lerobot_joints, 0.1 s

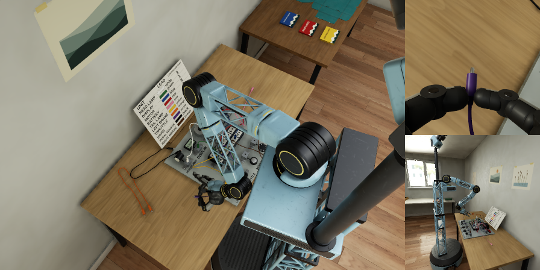R joints 27 102 8 128 -17 -84 40, 406 14 80, 65 11 -75, 37 -91 19, 5, tips 0 -17 158, 30 109 169, 0 12 161, -30 104 172. Torso joints 939. Base. Camera 167 583 1657, 19 -49 -85, -93 -38 0
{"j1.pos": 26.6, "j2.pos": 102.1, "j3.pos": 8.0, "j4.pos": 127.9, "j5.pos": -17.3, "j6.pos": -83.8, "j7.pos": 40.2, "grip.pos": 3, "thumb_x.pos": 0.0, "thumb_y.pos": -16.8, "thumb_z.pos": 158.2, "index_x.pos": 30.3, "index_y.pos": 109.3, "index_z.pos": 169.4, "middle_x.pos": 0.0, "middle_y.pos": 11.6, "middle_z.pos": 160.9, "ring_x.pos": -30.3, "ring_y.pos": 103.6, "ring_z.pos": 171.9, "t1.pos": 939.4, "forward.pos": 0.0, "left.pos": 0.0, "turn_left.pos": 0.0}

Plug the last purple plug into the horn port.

{"j1.pos": 26.6, "j2.pos": 102.1, "j3.pos": 7.9, "j4.pos": 127.9, "j5.pos": -17.5, "j6.pos": -83.8, "j7.pos": 40.3, "grip.pos": 0, "thumb_x.pos": 0.0, "thumb_y.pos": -8.9, "thumb_z.pos": 153.3, "index_x.pos": 30.3, "index_y.pos": 108.3, "index_z.pos": 169.4, "middle_x.pos": 0.0, "middle_y.pos": -1.5, "middle_z.pos": 152.9, "ring_x.pos": -30.3, "ring_y.pos": 96.6, "ring_z.pos": 174.9, "t1.pos": 939.5, "forward.pos": 0.0, "left.pos": 0.0, "turn_left.pos": 0.0}
